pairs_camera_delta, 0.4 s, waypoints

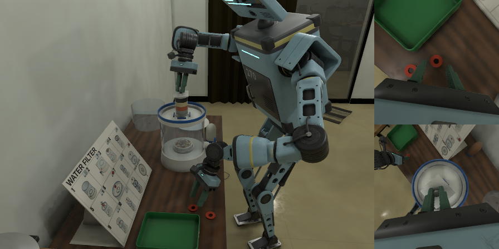R -29 -155 1162, -15 98 15, -86 -21 47, 13. L 37 284 1010, -36 90 25, -44 -40 81, 48. Base. Camera 761, -3 -89 -46

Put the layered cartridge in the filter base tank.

R: position x=+2 y=+35 z=+18 grip=-13 | L: position x=+0 y=+0 z=+0
